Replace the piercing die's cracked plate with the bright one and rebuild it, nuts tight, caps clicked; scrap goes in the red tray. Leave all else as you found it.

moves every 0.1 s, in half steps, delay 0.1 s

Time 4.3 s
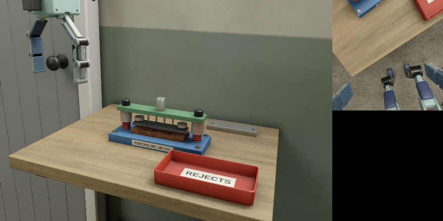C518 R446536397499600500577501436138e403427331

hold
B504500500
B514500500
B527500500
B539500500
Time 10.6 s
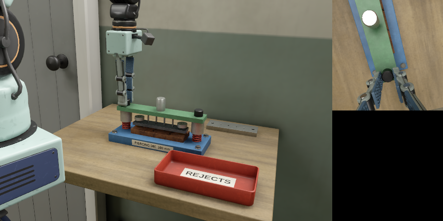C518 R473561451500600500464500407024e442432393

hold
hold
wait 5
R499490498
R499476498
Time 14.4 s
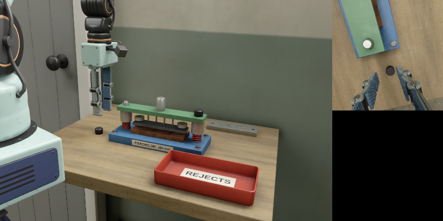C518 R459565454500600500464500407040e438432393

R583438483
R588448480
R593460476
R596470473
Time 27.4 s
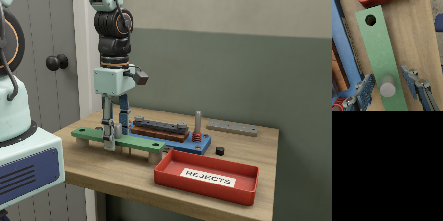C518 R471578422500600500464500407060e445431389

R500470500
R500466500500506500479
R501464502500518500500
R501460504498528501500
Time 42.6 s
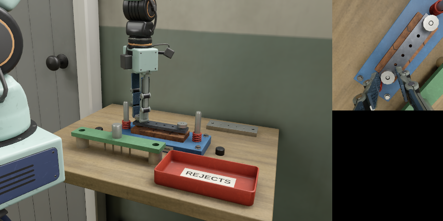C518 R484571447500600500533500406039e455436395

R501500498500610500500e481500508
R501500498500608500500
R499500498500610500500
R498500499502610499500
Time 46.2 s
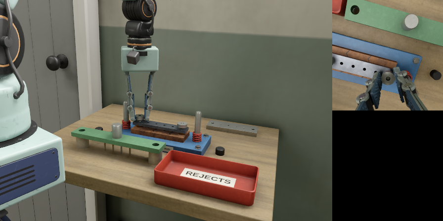C518 R483571446500600500401500484027e444436401

hold
R500498500500454500500
R501500502500408500500
R501500502500390500500
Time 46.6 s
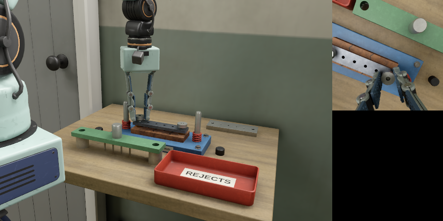C518 R484571446500600500412500452026e446436400

R501500502500390500500
R499500502500390500500
R499500502500390500500
R499500502498388501500
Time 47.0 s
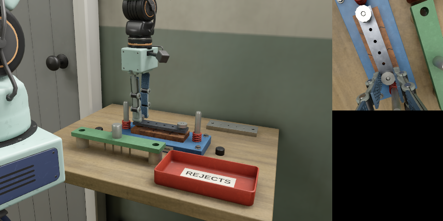C518 R484571447501600500476500403025e451436397

R501500502498390501500
R499500502498390501500
R499500502498398501500
R499500502498436501500
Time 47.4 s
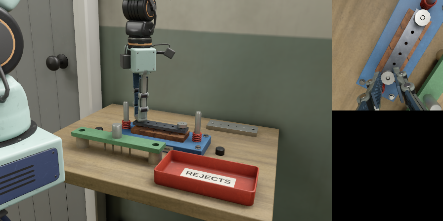C518 R484571447500600501555500416025e456436394

R500500500498486501514
R500500500498542501500
R501500498500588500500
R501500498500606500500e483498507
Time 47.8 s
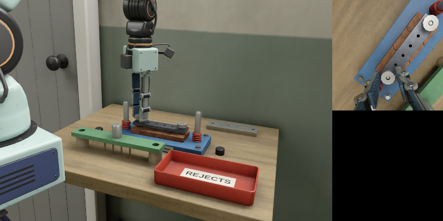C518 R484571447500600500533500406039e455436395

R501498498500610500500
R501500498500610500500
R497500497500610500500
R497500497500608500500
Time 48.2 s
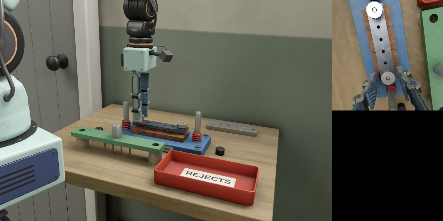C518 R484571447500600500452500412039e450436398

R499500498500608500500
R498500499500610500500
R498500499499602498461
R498500499499562498500
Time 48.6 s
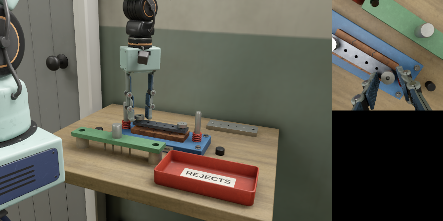C518 R483571446500600500403500475038e445436401

R499500498500514500500
R500500500500458500500
R500500500500412500500
R502500501500392500500
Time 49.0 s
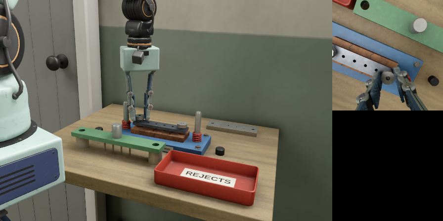C518 R483571447500600500412500453027e446436400

R501500502500388500500
R501500502498390501500
R501500502498390501500
R501500502498390501500
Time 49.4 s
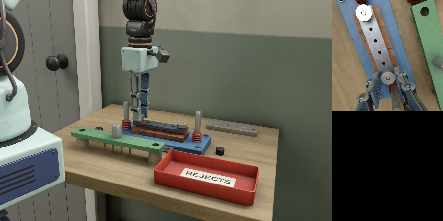C518 R484571447500600500477500403027e451436397

R499500502498392501500
R499500502498392501500
R499500502498400501500
R498500501498436501500
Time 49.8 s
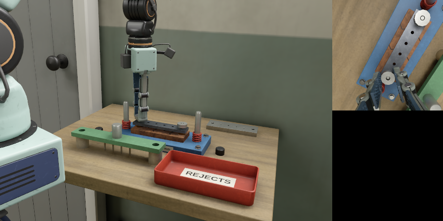C518 R484571448500600501554500416027e456436394

R498500501498484501512
R499500498500542500500
R501500498500588500500
R501500498500606500500
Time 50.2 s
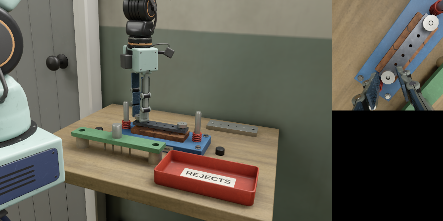C518 R484571447500600500533500405039e455436395

R501500498500610500500e482500510
R499500498500608500500
R499500498500608500500
R498500499500610500500
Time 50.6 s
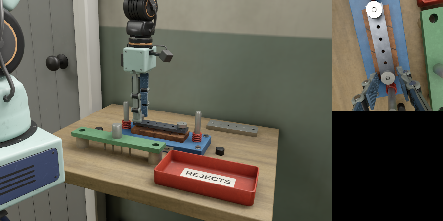C518 R484571447500600500452500412039e450436397

R499500496500610500500
R499500496500608500500
R498500499500600500461
R498500501499562498500
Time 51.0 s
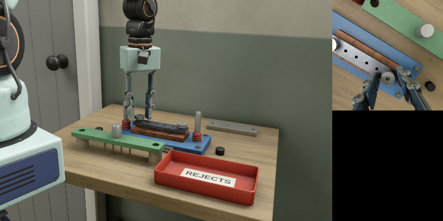C518 R483571446499600500403500475037e445436400

R500500500499514498500
R500500500500458500500
R500500500500412500500
R501500502500394500500
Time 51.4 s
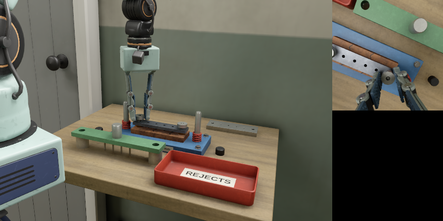C518 R483571446500600500412500453026e446436399

R501500502498390501500
R501500502498390501500
R501500502500390500500
R501500502501392502500
